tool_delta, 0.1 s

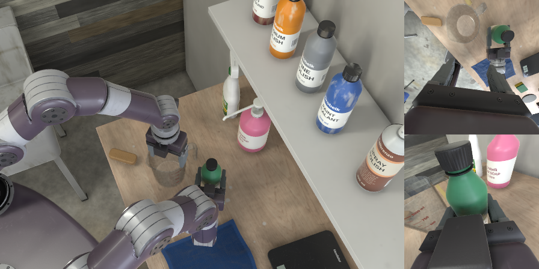R 35 1379 635, 11 27 96, 99 1 -11, 64. L -86 1172 592, -1 100 0, 93 1 -38, 75. Camera 1476, 0 87 49, 100 0 0

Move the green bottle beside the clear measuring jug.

R503500499500500500490 L500502502500500501500
